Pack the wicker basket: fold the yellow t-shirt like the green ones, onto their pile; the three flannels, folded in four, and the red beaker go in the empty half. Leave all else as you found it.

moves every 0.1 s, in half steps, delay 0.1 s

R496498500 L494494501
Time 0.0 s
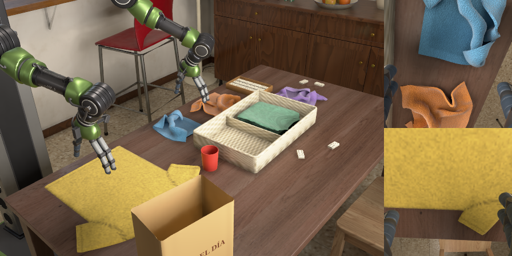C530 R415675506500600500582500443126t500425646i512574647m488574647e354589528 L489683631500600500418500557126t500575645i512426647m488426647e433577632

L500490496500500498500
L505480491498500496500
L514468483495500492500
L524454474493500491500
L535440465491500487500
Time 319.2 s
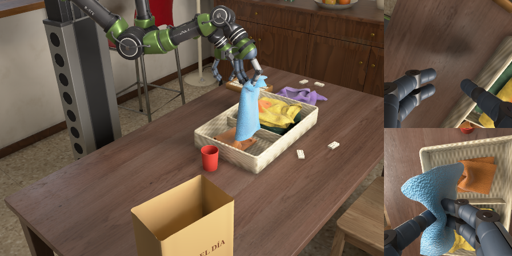C530 R540646573513598488426517565002t500480643i512499645m488498645e438618609 L527678660500600500596500471032t500525646i512476646m488476647e440646710

R492534501500490502500
R490538503500486502500
R488538505498484502500
R487536507498484502500
R485532509500488502500
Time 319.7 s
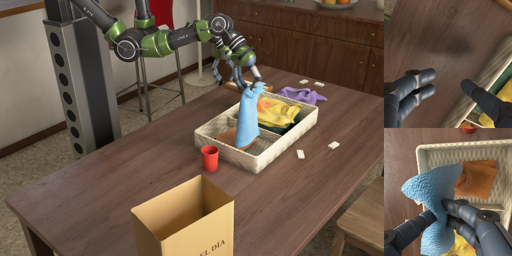C530 R539653574512599489421516559002t500480643i512499645m488498645e436620608 L527678660500600500596500471032t500525646i512476646m488476647e440646710

R481530512502494504500
R475528516
R472524521504500504500
R470522525504502504500
R468522525504502504500
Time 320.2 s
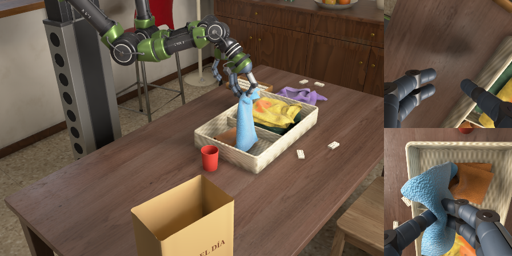C530 R536659577511599491418514556002t500480643i512499645m488498645e432624610 L527678660500600500596500471032t500525646i512476646m488476647e440646710

R468522525502504504500
R470522525502504504500
R470522523502504504500
R470524523504504504500
R470526523504504504500m500479487
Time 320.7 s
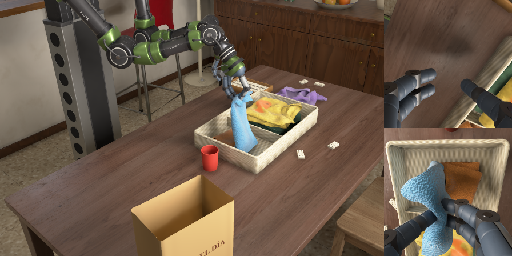C530 R530664582508599493419511558002t500480643i512499645m488499645e428628612 L527678660500600500596500471032t500525646i512476646m488476647e440646710

R472526523504504504500
R472526523502504504500
R472526521502504504500
R472526521502504504500
R472528521502504504500
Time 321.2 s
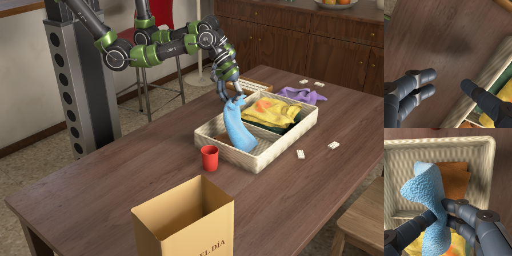C530 R524670587505600495421507561002t500480643i512499645m488499645e422631614 L527678660500600500596500471032t500525646i512476646m488476647e440646710

R474530521
R476530520502502502500
R478530518502502502500
R479526516502502502500
R483522512502502502500
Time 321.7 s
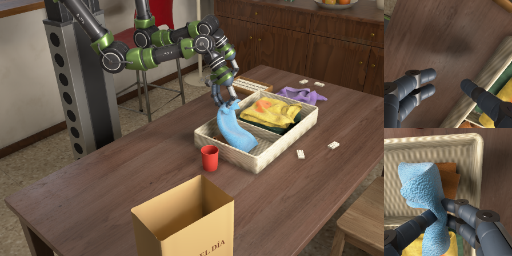C530 R520676591503600496422505563002t500480643i512499645m488499645e419633616 L527678660500600500596500471032t500525646i512476646m488476647e440646710

R485516509
R491510507
hold
Ri500479487
hold
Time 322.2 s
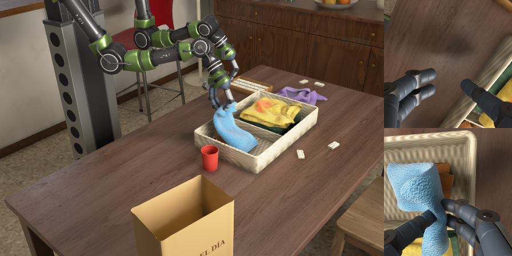C530 R517680593502600497423504563002t500480643i512499645m488499645e417635616 L527678660500600500596500471032t500525646i512476646m488476647e440646710

hold
R498502498500500498500
R498506498498500496500
R500512496493500493500
R502516496491500489500
R501520494489500487500
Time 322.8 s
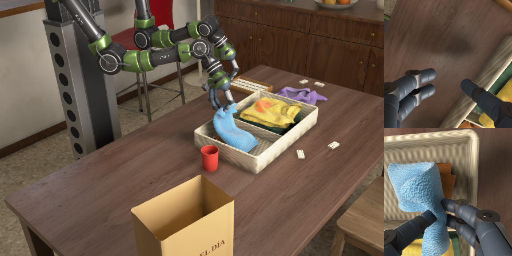C530 R518681592506600495423508563002t500480643i512499645m488499645e415636617 L527678660500600500596500471032t500525646i512476646m488476647e440646710

R503524492489500485500
R505524491486500483500
R505524491486500481500
R507522491486500481500
R509520489486502481500
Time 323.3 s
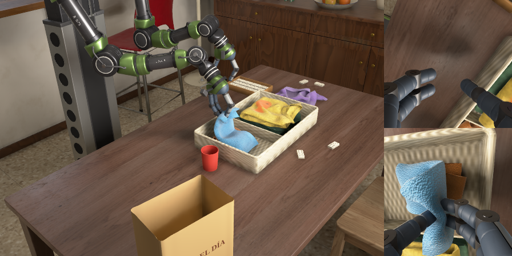C530 R519686590515598487425520562002t500480643i512499645m488499645e412637618 L527678660500600500596500471032t500525646i512476646m488476647e440646710

R509520487486502483500
R511518487484502483500
R513518485484502483500
R513518485484500481500
R513516485486500481500
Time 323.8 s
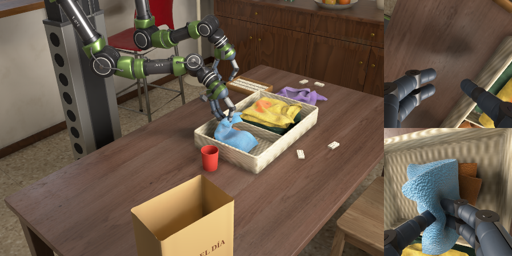C530 R522690587526594476429535561002t500480643i512498645m488498645e409639619 L527678660500600500596500471032t500525646i512476646m488476647e440646710

R513516487486500481500t500526488
R513516487486500483500
R515516487486500483500
R515516485486500483500
R517514484484500481500
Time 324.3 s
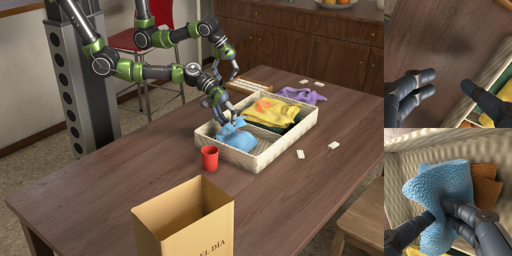C530 R525693584537587467434549557002t500479643i512498645m488498645e408639619 L527678660500600500596500471032t500525646i512476646m488476647e440646710

R515514485484500481500
R515514485484500481500
R515512485486500483500
R515510487489500485500
R511506489491500489500
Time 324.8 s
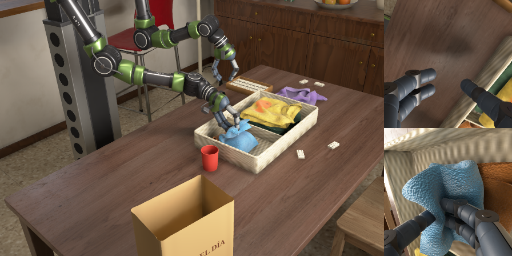C530 R529697580547578459441563551002t500479643i512498645m488498645e410638619 L527678660500600500596500471032t500525646i512476646m488476647e440646710

R507504493493500493500
hold
hold
R500498500500498498500
hold
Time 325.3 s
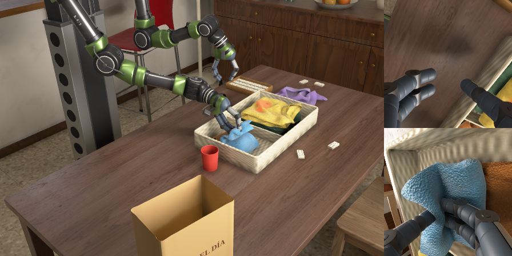C530 R531697579550575456443567548002t500479643i512498645m488498645e412637619 L527678660500600500596500471032t500525646i512476646m488476647e440646710

hold
hold
R498500498
R498502498
R498506498
R498510500
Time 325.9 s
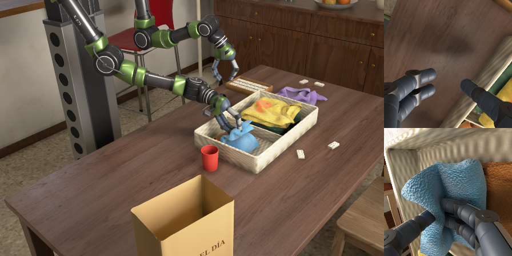C530 R531698579551574457443567548002t500479643i512498645m488498645e412637619 L527678660500600500596500471032t500525646i512476646m488476647e440646710

R498512500
R498514500
R498514500
R498516500
R498516500
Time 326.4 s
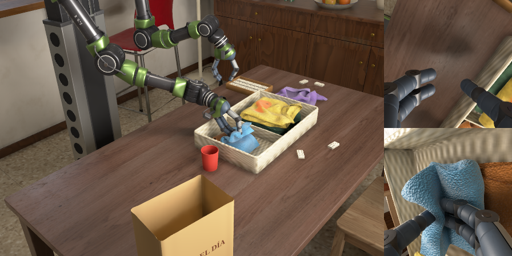C530 R531701579551574456443567548002t500479643i512498645m488498645e414636619 L527678660500600500596500471032t500525646i512476646m488476647e440646710

R498516500
R498516498
R498516498
R498514498
R498512500
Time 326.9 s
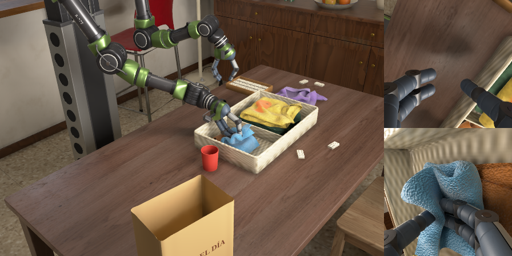C530 R531703579551574456443567548001t500479643i512497644m488497645e415635618 L526678660500600500596500471032t500525646i512476646m488476647e440646710

R496510500
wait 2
R494506501
R492506503
R490504505
R489504507
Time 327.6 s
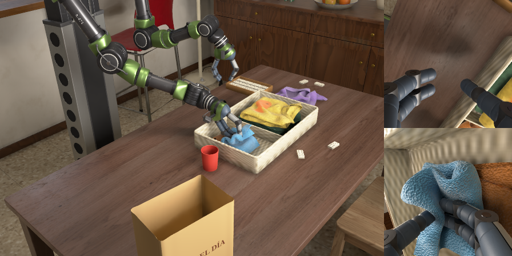C530 R531704579551574456444567548001t500479643i512497644m488497645e416635618 L526678660500600500596500471032t500525646i512476646m488476647e440646710

R485504509
R483504512
R483504512
R485504511
R487504509
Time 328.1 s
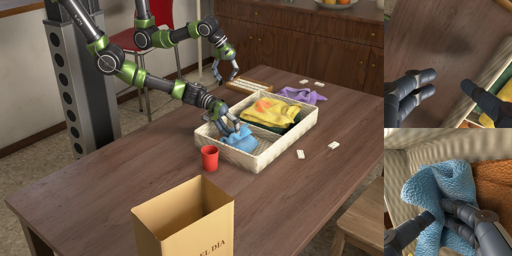C530 R529704581551574456444567548001t500479643i512497644m488497645e413637619 L527678660500600500596500471032t500525646i512476646m488476647e440646710

R489504507
hold
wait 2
R498500498t500526488m500481488
R500496496t500519493i500493494m500492494
R502492496500502500500t500504499i500514501m500514501
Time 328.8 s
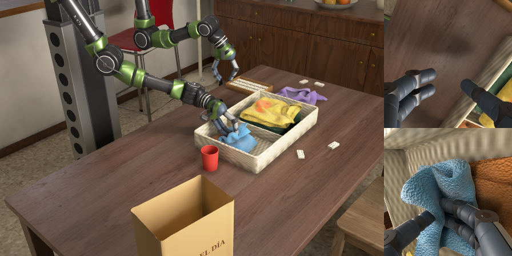C530 R528704582551574456443567548001t500479643i512497644m488497645e412637620 L526678660500600500596500471032t500525646i512476646m488476647e440646710

R503490494t500493502i500526502m500528502
R503490494t500491502i500526502m500529502
R501492494t500490503i500528502m500528502
R501496494t500495501i500525501m500525501
R502498496t500499500i500522501m500522501
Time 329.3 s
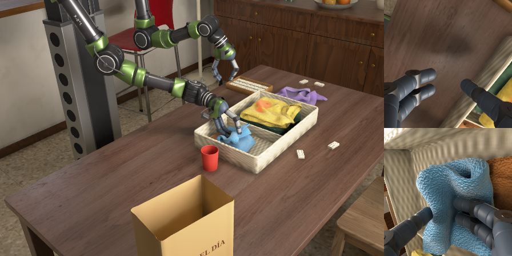C530 R530701581551574456444567548030t500471645i512519645m488519645e412637619 L526678660500600500596500471032t500525646i512476646m488476647e440646710

R501500494i500518501m500519502
R502500496t500501500i500515501m500516502
R499500494
R500500496i500511502m500512502
R499500494i500509502m500510502
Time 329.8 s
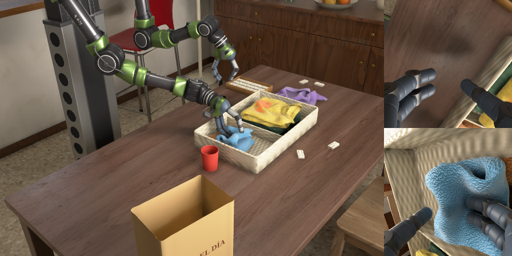C530 R531699580551574456444567548045t500470646i512533645m488532645e413637619 L526678660500600500596500471032t500525646i512476646m488476647e440646710

R502500496i500506502m500508502
R500502496i500504502m500506502
R498502498i500502502m500504502
R496498498i500500502m500502502
R496494498i500499501m500501502
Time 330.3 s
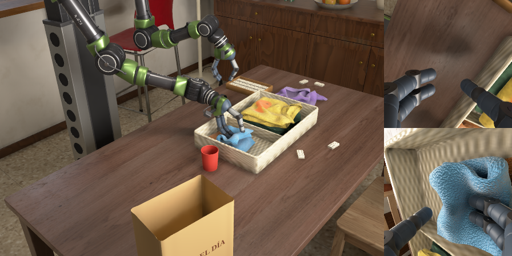C530 R532698579550574456444567549047t500471646i512535647m488535647e414636619 L526678660500600500596500471032t500525646i512476646m488476647e440646710

R494486501i500499500m500501501
R492478503i500498500m500500501
R490468505i500497500m500499500
R489458507m500498500
R487450509i500497499m500498499
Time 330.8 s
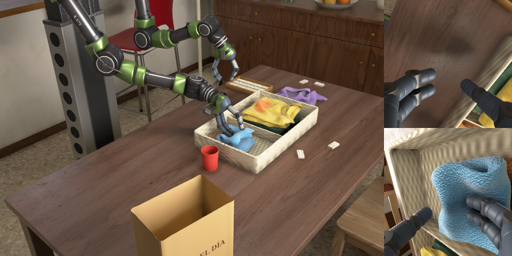C530 R531695579550574456444567549044t500471646i512532648m488532648e411638619 L527678660500600500596500471032t500525646i512476646m488476647e440646710

R485444511i500497499m500497499
R487446511m500497499
R487454509
R490470505
R494484503
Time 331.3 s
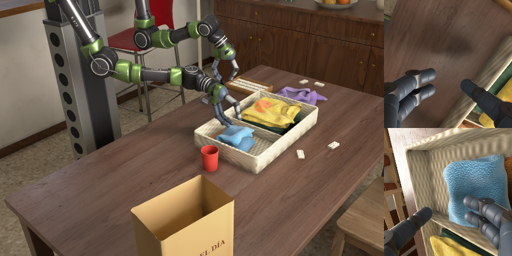C530 R529685581551574456444567548041t500471646i512528647m488529647e406640620 L526678660500600500596500471032t500525646i512476646m488476647e440646710

hold
hold
hold
R488494501502500502500t500503499i500498499m500497499 L511496505500496500500i500499500m500499500
R476488504505500506500t500510497i500492498m500492498 L525496510500492500500
R459480508509500509500t500504499i500497499m500497499 L550494519500484500500
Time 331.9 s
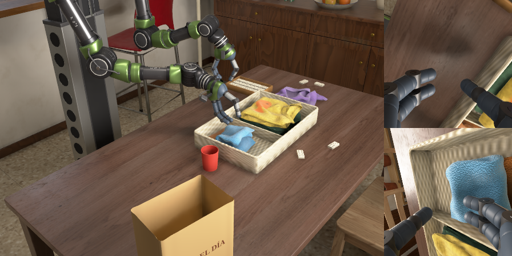C530 R528684582550574456444567548040t500471646i512528647m488528647e405640620 L527678660500600500596500471032t500525646i512476646m488476647e440646710

R445472511513502513500t500509498i500492499m500492499 L567494526500480500500
R429466515516502517500t500500501i500500501m500499501 L585494532500474500500
R417464516518502520500t500497501i500502501m500502501 L596494537500472498500
R409466517520502522500t500495502 L600494539500468498500
R405470515520502522500m500502500 L598494537500468498500
